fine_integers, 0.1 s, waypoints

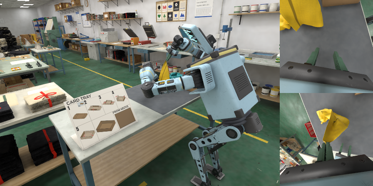R 555 -12 1114, 44 20 -88, -90 1 -44, 2. L 515 158 922, -12 -48 -87, -93 37 -8, 47. Base. Camera -515 1234 1474, 71 -58 -40, -65 -76 -5
55491,-1243,111386,-19233,18429,-2481,160,51512,15842,92187,15073,-22679,4820,4708,0,0,0

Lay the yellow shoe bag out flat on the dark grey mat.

55450,-1235,111411,-19220,18428,-2472,0,55387,13740,93071,14451,-20920,5498,4708,6,-36,0
